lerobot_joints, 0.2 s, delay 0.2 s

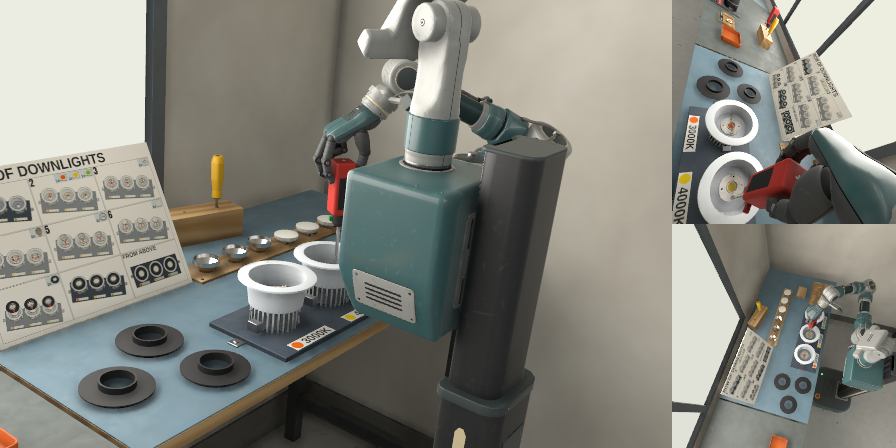R joints 91 90 -60 132 113 -76 -8, 354 -227 254, 4 -3 -100, 61 79 -1, 36, tips 14 18 124, 23 68 125, 5 70 126, -10 43 56, -22 42 50. Torso joints 639. Base. Camera -474 968 664, 54 -78 -33, -80 -59 9
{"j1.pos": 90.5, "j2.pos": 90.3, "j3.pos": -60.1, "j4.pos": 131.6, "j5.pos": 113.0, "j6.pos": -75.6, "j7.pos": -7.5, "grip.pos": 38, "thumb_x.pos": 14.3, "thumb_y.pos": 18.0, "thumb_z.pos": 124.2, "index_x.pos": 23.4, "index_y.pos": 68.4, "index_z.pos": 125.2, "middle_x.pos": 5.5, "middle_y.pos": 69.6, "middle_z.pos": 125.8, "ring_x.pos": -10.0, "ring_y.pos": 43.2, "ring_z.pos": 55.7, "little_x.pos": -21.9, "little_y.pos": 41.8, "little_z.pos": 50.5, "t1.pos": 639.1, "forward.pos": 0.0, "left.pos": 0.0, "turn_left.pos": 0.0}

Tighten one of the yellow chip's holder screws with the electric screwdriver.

{"j1.pos": 90.0, "j2.pos": 90.7, "j3.pos": -60.6, "j4.pos": 132.1, "j5.pos": 112.8, "j6.pos": -75.0, "j7.pos": -7.8, "grip.pos": 22, "thumb_x.pos": 17.4, "thumb_y.pos": 49.9, "thumb_z.pos": 115.2, "index_x.pos": 21.2, "index_y.pos": 52.5, "index_z.pos": 120.6, "middle_x.pos": 5.2, "middle_y.pos": 53.4, "middle_z.pos": 119.7, "ring_x.pos": -10.1, "ring_y.pos": 43.4, "ring_z.pos": 55.5, "little_x.pos": -21.3, "little_y.pos": 41.5, "little_z.pos": 50.8, "t1.pos": 638.8, "forward.pos": -0.2, "left.pos": 0.0, "turn_left.pos": 0.0}
